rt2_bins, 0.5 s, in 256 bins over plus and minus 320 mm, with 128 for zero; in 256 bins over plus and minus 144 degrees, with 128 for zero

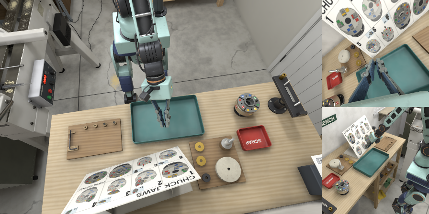R 519 66 161, 53 6 -84, -26 -94 -23, 9. Base. Camera 742 29 809, -41 5 -91, 16 99 -2

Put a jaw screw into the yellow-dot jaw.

0 132 187 132 131 131 137 255 128 128 128
